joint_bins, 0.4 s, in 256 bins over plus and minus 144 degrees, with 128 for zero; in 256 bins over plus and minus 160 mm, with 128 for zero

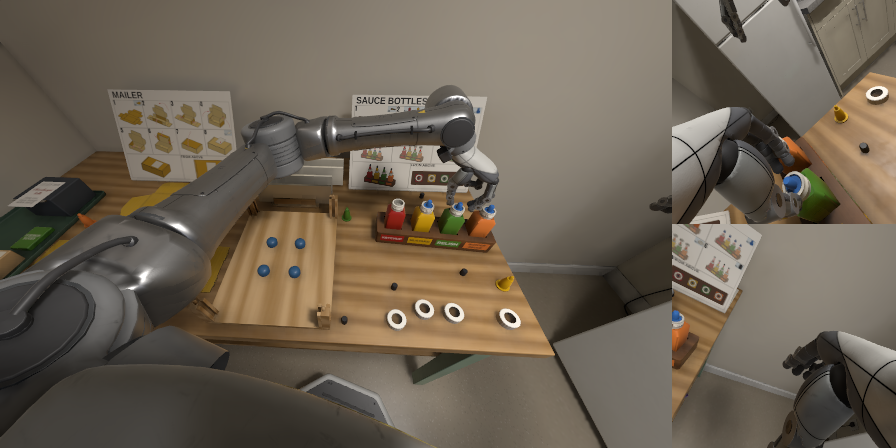R joints 52 105 -42 107 -87 60 -155, 538 -439 247, 0 0 -100, 100 0 0, 104, tips 9 -10 133, 25 112 135, 6 113 135, -11 113 131. L joints 80 26 -61 92 86 -64 -5, 621 -138 142, 0 0 -100, -10 100 0, 32, tips 14 -26 134, 25 -74 135, 7 -74 135, -11 -44 69. Torso joints 692. Base. Camera 129 23 528, 62 22 -75, 33 -94 0

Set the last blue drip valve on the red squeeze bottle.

127 128 128 128 127 127 128 255 128 128 128 128 128 128 128 128 128 128 128 128 129 129 129 130 129 127 129 80 128 127 128 128 128 128 128 127 128 128 129 129 135 128 128 128
